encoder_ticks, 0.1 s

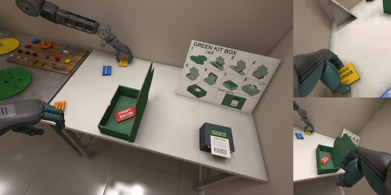R joints 8 67 -32 123 67 -38 -13, 434 -209 1088, 11 13 -99, 62 76 17, 30, tips 15 24 125, 21 69 125, 4 70 125, -12 70 121. L joints -15 13 13 85 18 -36 -4, 409 422 814, 0 0 -100, -98 -20 0, 50, tips 15 -11 124, 21 -76 125, 4 -77 125, -12 -77 121. Torso joints 578. Base. Camera 706 -321 1455, -9 60 -79, 97 24 7
2134,2807,1686,3447,2810,1612,1901,30,15,24,125,21,69,125,4,70,125,-12,70,121,1878,2194,2192,3013,2258,1636,2005,50,15,-11,124,21,-76,125,4,-77,125,-12,-77,121,578,0,0,2048

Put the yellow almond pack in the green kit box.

2133,2807,1686,3447,2810,1612,1901,29,15,24,125,21,69,126,4,69,125,-12,70,121,1872,2194,2195,3038,2254,1617,2011,36,15,-23,123,21,-69,124,4,-73,125,-12,-76,121,578,0,0,2048
